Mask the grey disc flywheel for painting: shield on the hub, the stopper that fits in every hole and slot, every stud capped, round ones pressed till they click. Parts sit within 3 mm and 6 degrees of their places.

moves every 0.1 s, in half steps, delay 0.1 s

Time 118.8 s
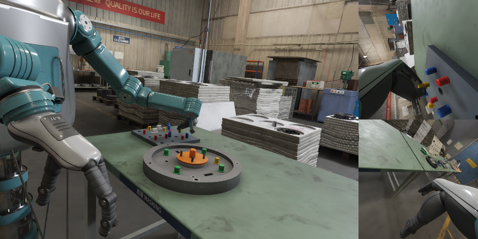C512 R468551321500600500594500467096t515488623i521606624m504606625e385543328 L509571526442562553432500427003t515466624i516439625m507456567e449526494

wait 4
L500510502502498498500
L499518504
L498518502502500498500
L500512500
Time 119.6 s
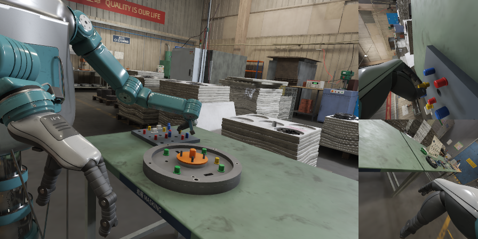C512 R468551321500600500594500467096t515488623i521606624m504606625e385543328 L509572526443562553433501426003t515466624i516439625m507456567e450527493

L500508500
L500506500
hold
Lt501498500
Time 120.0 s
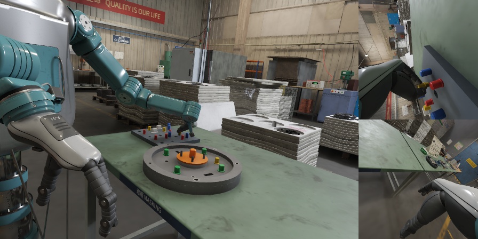C512 R468551321500600500594500467096t515488623i521606624m504606625e385543328 L509574526443563553432502426003t515466624i516439625m507456567e449527493

hold
hold
Lt501499500i500501500
Lt500500499i500500501
Lt500501500i500499500
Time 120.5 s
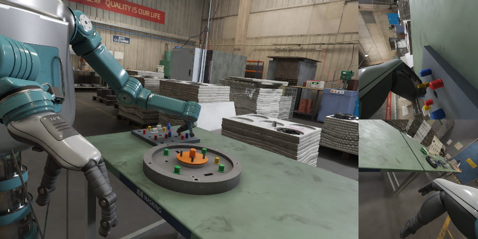C512 R468551321500600500594500467096t515488623i521606624m504606625e385543328 L509574526443563553432502426004t515466624i515439625m507456567e449527493

Lt500502500i500499500
Lt500503500i500498499
Lt500503500i500497500
Lt500507500i500494500m500500502
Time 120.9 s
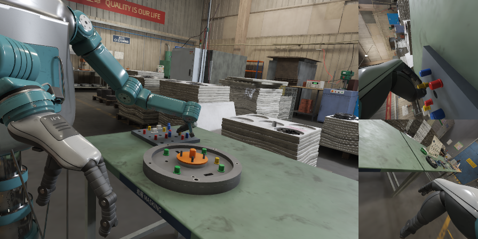C512 R468551321500600500594500467096t515488623i521606624m504606625e385543328 L509574526443563553432502426007t515469624i516437625m507456567e449527493

Lt500507500i500494500m500499504
hold
Li499497500m499499503
Lt500502501m499501504
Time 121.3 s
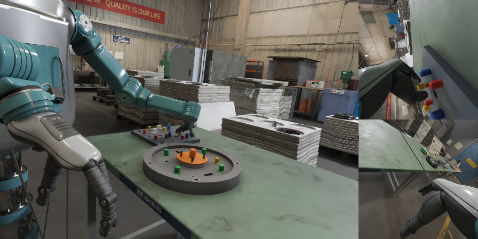C512 R468551321500600500594500467096t515488623i521606624m504606625e385543328 L509574526443563553432502426017t515475624i516431625m507456570e449527493

L500498500m500500502
L504494497m500500502
L509488493m500500502
L514476486
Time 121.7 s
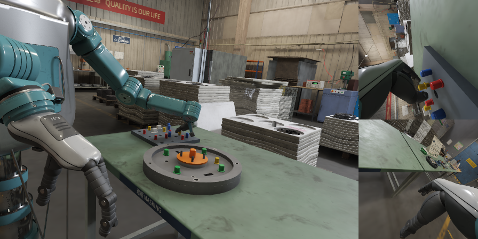C512 R468551321500600500594500467096t515488623i521606624m504606625e385543328 L509574526443563553432502426019t515477625i515430625m506456573e450527493

L518464483
L518450483
L516438485
L510446488
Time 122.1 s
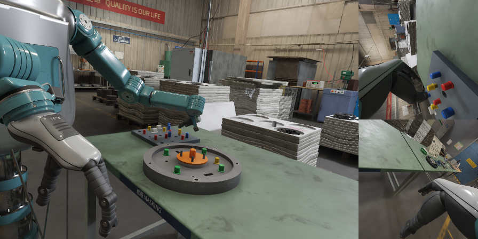C512 R468551321500600500594500467096t515488623i521606624m504606625e385543328 L513565523443563554432502426019t515477625i515430625m506456574e452525492

L505472495
hold
hold
hold
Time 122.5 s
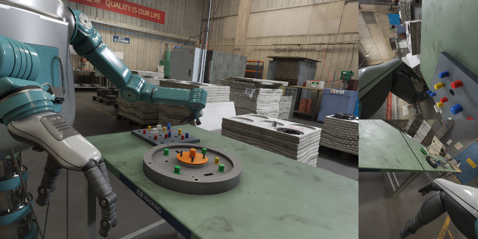C512 R468551321500600500594500467096t515488623i521606624m504606625e385543328 L514560522443563553432502426019t515477625i515430625m506456574e454524492

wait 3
Lt500501500i500498501
Lt500508501i501489502m499499511
Lt500520502i501478502m499488533
Lt500530499i504472499m498459547
Lt501527497i508476497m500445539
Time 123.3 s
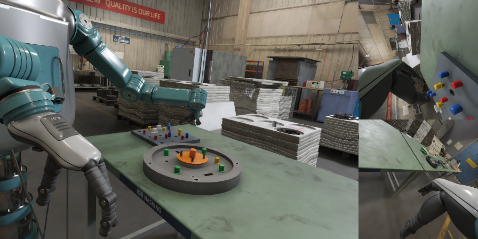C512 R468551321500600500594500467096t515488623i521606624m504606625e385543328 L514560522443563553432502426043t515490627i516413628m505453597e454524492

Lm501450518
Lm502472503
Lt500503499m501488499
hold
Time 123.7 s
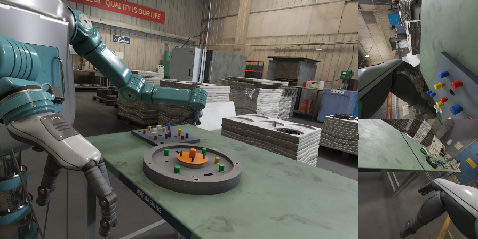C512 R468551321500600500594500467096t515488623i521606624m504606625e385543328 L514560522443563553432502426096t516511623i523394624m506397626e454524492

L496500503495504497500t500495501i500508501m500506500
L491500507488508490500t500489501i500514501m500512500e471504535
L487498510483512484500t500485501i500514501m500512500
L486498512481516481500t499487500i500511500m500511500
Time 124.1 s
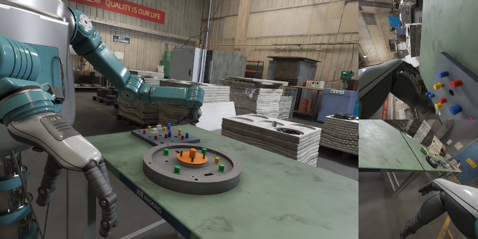C512 R468551321500600500594500467096t515488623i521606624m504606625e385543328 L513560523448568552430501429085t516504624i523405626m506403625e451524495

L487500510477516481500t499488500i500511500m500512500
L488500512477516481500t500487500i500510500m500512500
L488502512477516481500t500487500i500511500m500512500
L488504512477516481500t500489500i500511500m500512500
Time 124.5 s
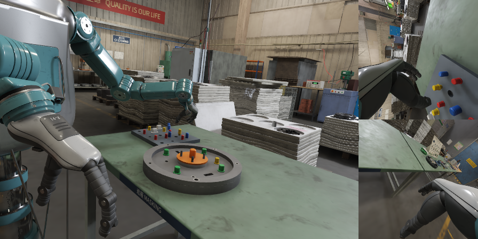C512 R468551321500600500594500467096t515488623i521606624m504606625e385543328 L511561524465582546422501438056t515489624i523418626m506417626e440526505

L487504510475516483500t500490500i500512500m500512500
L489506510476516485500t500491500i500506500m500511500
L491508509476516485500t500492500i500506500m500506500
L491510509474516486500t500497500m500503500
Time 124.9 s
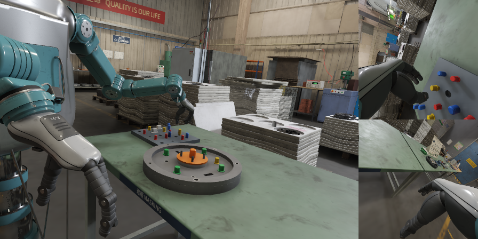C512 R468551321500600500594500467096t515488623i521606624m504606625e385543328 L509562526480592534415501447031t515477624i523430626m506431626e428526511

L491510509474516486500t500501500i500502500
L493512507474516488500t501496499i500504499m500503499
L495514507474518488500t500498500i500501500m500501500
L495514507472518488500
